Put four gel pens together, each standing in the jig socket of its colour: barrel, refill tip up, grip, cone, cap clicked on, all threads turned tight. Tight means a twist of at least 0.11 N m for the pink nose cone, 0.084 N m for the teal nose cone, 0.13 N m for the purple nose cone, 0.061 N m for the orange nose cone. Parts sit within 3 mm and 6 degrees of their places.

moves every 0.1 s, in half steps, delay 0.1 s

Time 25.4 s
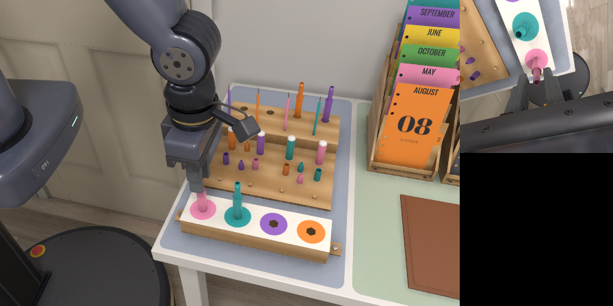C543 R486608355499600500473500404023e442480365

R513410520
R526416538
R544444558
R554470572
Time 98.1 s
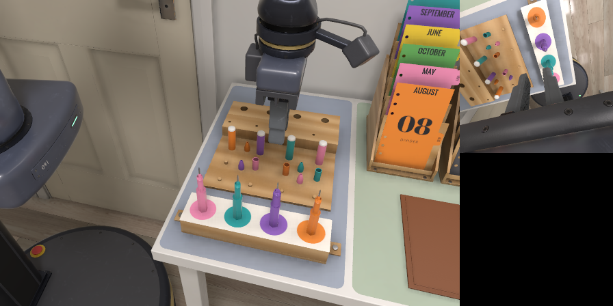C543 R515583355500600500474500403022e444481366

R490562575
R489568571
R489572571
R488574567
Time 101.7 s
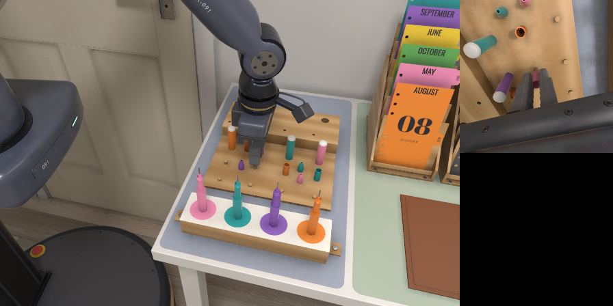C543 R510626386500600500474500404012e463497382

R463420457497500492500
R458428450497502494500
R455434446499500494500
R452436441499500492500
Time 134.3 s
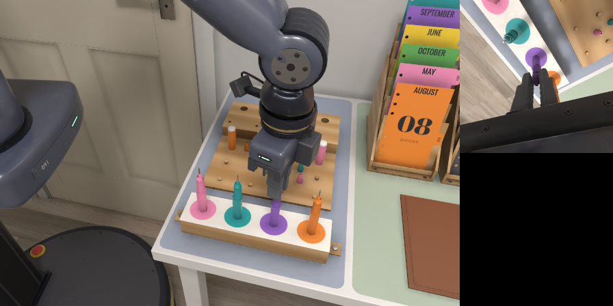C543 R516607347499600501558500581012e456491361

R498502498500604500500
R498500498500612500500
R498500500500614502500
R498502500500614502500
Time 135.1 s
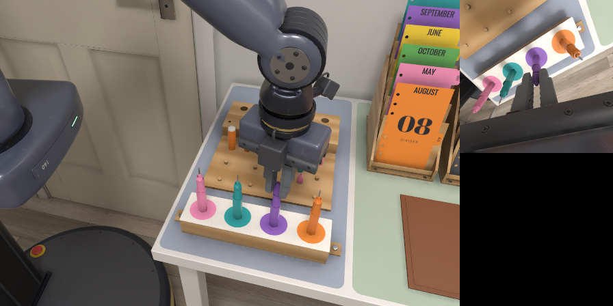C543 R516607347500600500581500441012e455491361

R498500500500612500500
R498500500500612500500
R498500500500608500500
R498500500500610500500
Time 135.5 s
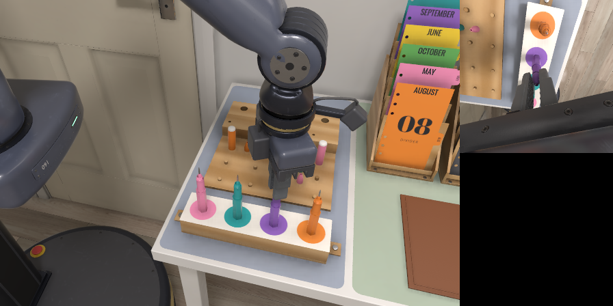C543 R516607347500600500511500401012e455491361

R498500500500610500500
R498500498500610500500
R498500500500608500500
R498500500500612500500
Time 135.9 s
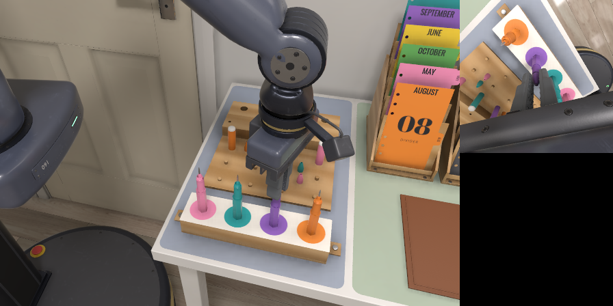C543 R516607347499600500434500425012e455491361

R498500500500610500500
R498500500500612500500
R498500498500608500500
R498500500500608500500
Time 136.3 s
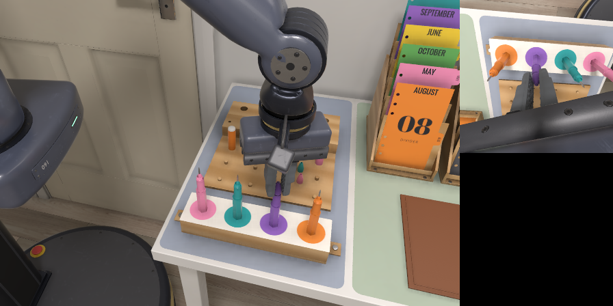C543 R516607347499600500400499500012e456491361

R498500500500608500500
R498500500500612500500
R498500500500610500500
R498500500500612500500
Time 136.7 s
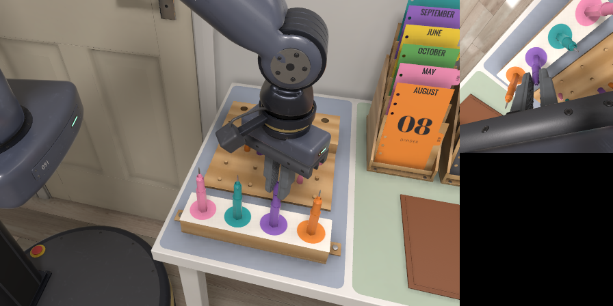C543 R516607347499600501432499573012e456491361

R498500500500602500500
R500500500500564502500
hold
R498500500500502500500
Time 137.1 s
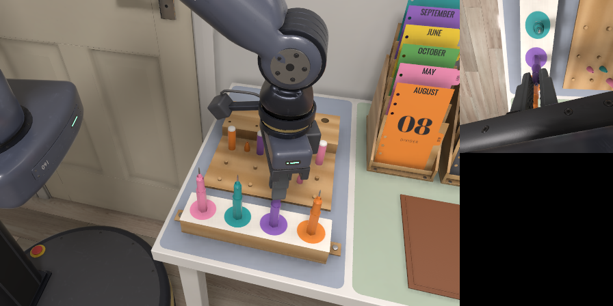C543 R516607347499600501495499600012e456491361

hold
R498500500500496500507
R498500498500486500500
R500498498500470500500
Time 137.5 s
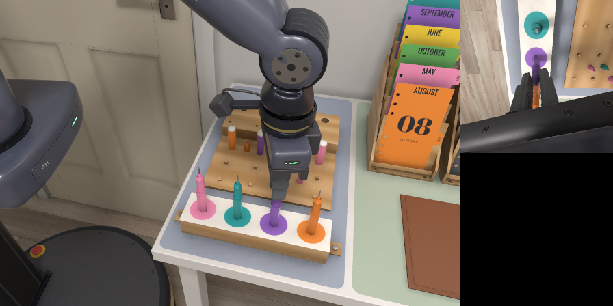C543 R516607347499600501495499600018e456491361

R498498500502440500500
R498498500502410500500
R498498498500398498500
R500498498500396498500
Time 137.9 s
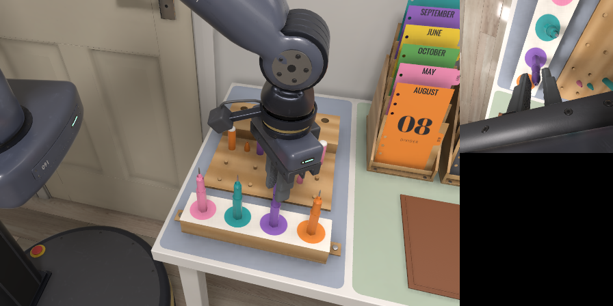C543 R516607347499600501453498588019e456491361

R498498500500396500500
R498498500500396500500
R498498500502392500500
R498500500502394500500
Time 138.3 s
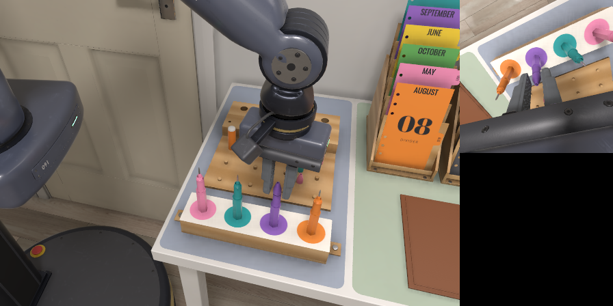C543 R516607347499600500404499529019e456491361

R498500500500396500500
R498498500500394500500
R498498500500392500500
R498498498500394500500
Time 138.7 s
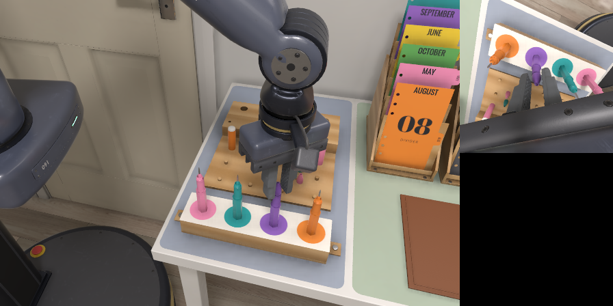C543 R516607347499600500413499450019e456491361

R498498498502392500500
R498498500502394500500
R500500500500396500500
R498500500500394500500
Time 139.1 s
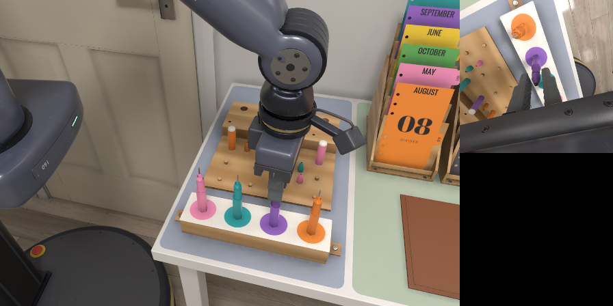C543 R516607347499600501475501403019e456491361

R498498500500396500500
R498498498502392498500
R498498500502392500500
R498498500500392500500
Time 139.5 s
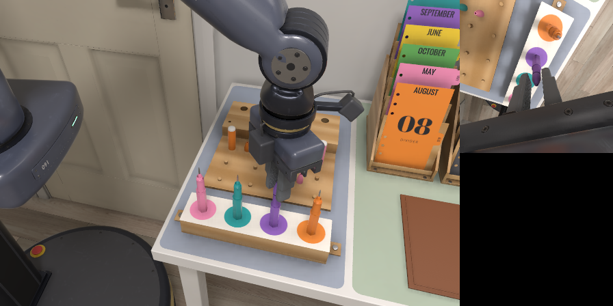C543 R516607347500600501552501414019e456491361

R498498500500394500500
R498500498500394500500
R498500498500392498500
R498498500502392498500
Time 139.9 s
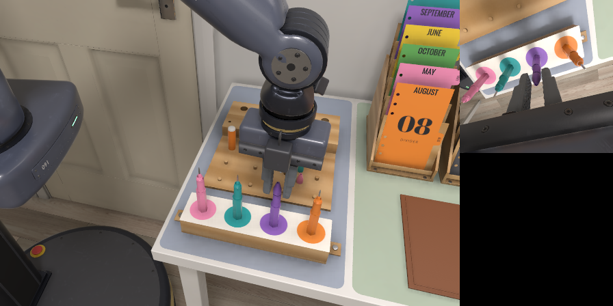C543 R516607347499600501597501478019e456491361

R498498500502394500500
R500498500500396500500
R498498500500396500500
R498498500500402500500
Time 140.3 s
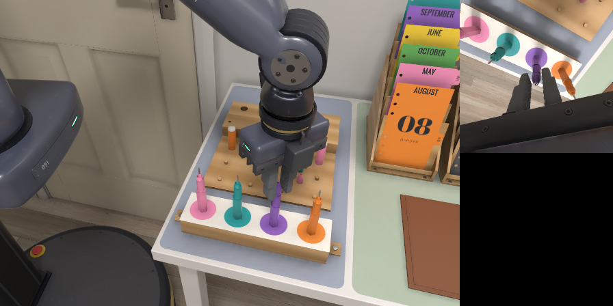C543 R516607347499600501583500555019e456491361

R498498498500438500500
hold
hold
hold
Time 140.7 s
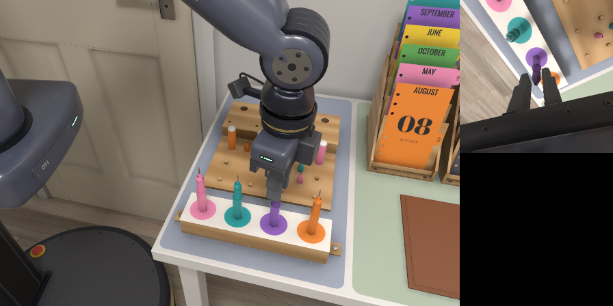C543 R516607347499600501549500587019e456491361

R498500500500514498491
R498500500500530498500
R498498500500562500500
R500498500500592500497
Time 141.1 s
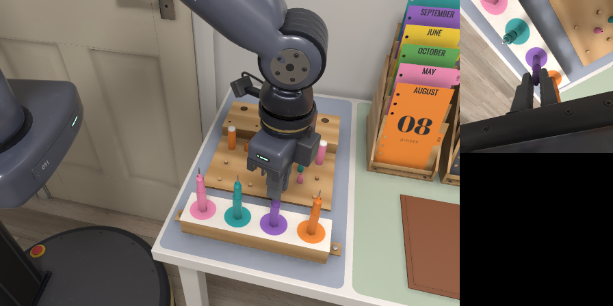C543 R516607347499600501558500582012e456491361

R498498500500602500500
R498498500500604500500
R498500500500606500500
R498500500500606500500
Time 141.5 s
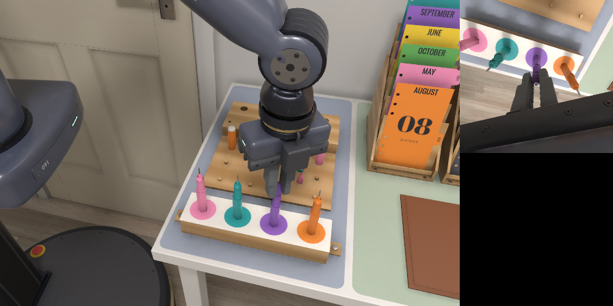C543 R516607347499600501598500522012e456491361

R498498500500606500500
R498498500500606500500
R498498498500606500500
R498498498500608500500
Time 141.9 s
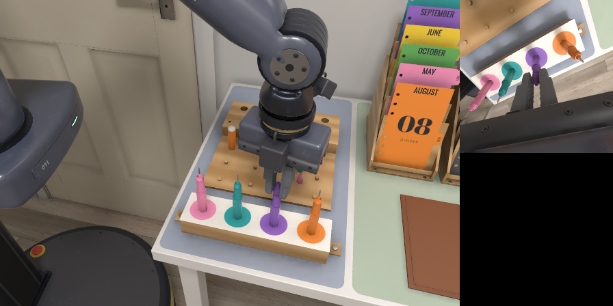C543 R516607347500600501584501445012e455491361

R498498500500606500500
R498500500500606500500
R498500500500606500500
R498500500500608502500
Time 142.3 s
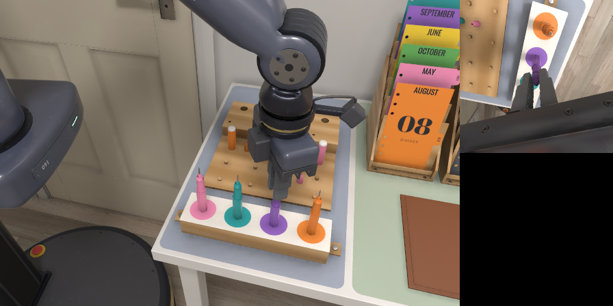C543 R516607347500600500519500402012e455491361

R498498500500606502500
R498498500500604500500
R498498498500604500500
R498498498500606500500
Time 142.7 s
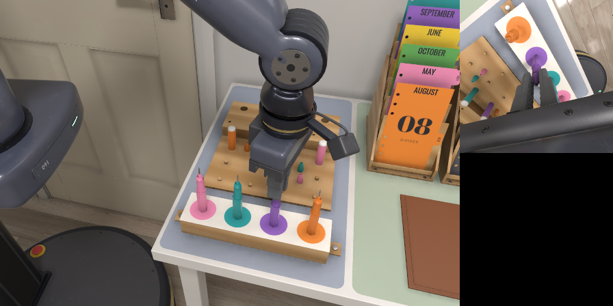C543 R516607347499600501442500419012e456491361

R500498500498606500500
R498498500498606500500
R498500500500604500500
R498500498500606500500
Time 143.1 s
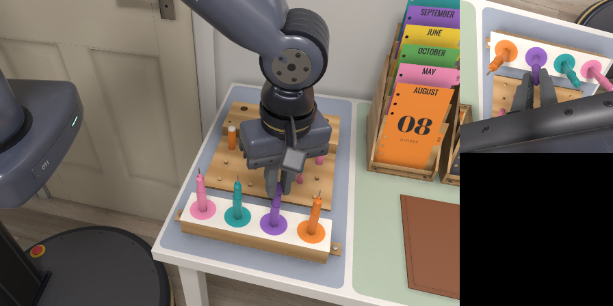C543 R516607347499600500401499485012e456491361

R498498498500606500500
R498498500500604500500
R498498500498606500500
R498500500498606500500
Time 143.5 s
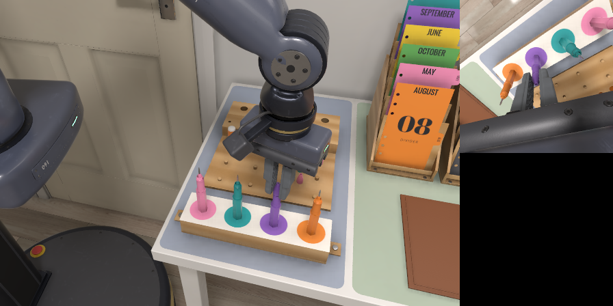C543 R516607347499600501420499560012e456491361

R498500500500606500500
R498500500500600500500
R498498500500562500500
hold
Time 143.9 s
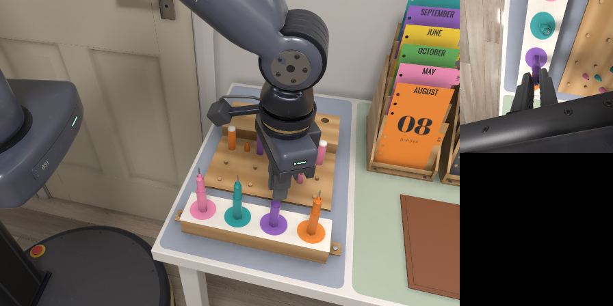C543 R516607347499600501486499599012e456491361

hold
hold
R498498500500486500507
R498498500500470500500
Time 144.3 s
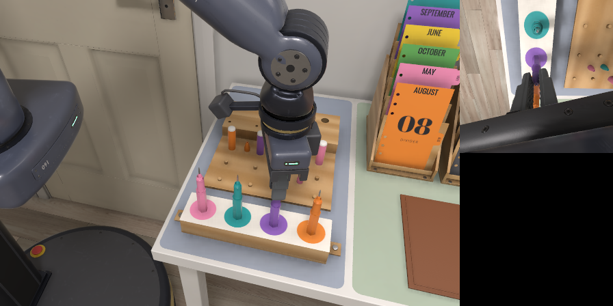C543 R516607347499600501496499600012e456491361

R500500498500440500500
R500500498500410500500
R498498500502398500500
R498498500502394500500
